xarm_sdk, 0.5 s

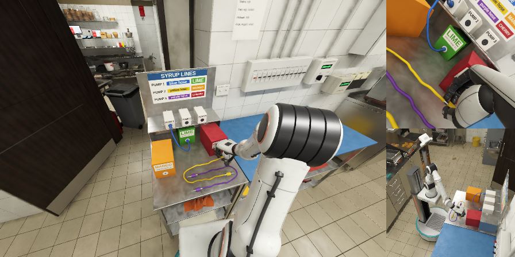R 551 -126 68, 14 -8 -99, 92 38 10, 13, tips 22 50 175, 34 84 177, 9 85 178, -14 60 80, -31 59 72. Base. Camera 26 144 794, 76 -10 -64, -14 -99 0
arm.set_servo_cartesian([550.6, -126.3, 67.7, 174.3, 7.0, 111.9])
arm.set_gripper_position(80)
arm.move_thumb(21.6, 50.4, 175.1)
arm.move_index(33.5, 83.7, 177.3)
arm.move_middle(9.4, 85.4, 177.6)
arm.move_ring(-14.1, 60.4, 79.5)
arm.move_little(-31.2, 59.5, 71.9)
base.move(0.0, 0.0, 0.0)

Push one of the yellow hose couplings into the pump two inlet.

arm.set_servo_cartesian([569.9, -98.2, 157.5, 169.1, 14.8, 130.4])
arm.set_gripper_position(0)
arm.move_thumb(23.5, 73.0, 168.3)
arm.move_index(31.6, 72.7, 174.2)
arm.move_middle(8.3, 72.4, 172.5)
arm.move_ring(-14.3, 60.8, 79.3)
arm.move_little(-30.1, 58.8, 72.2)
base.move(-0.2, 0.1, 0.0)
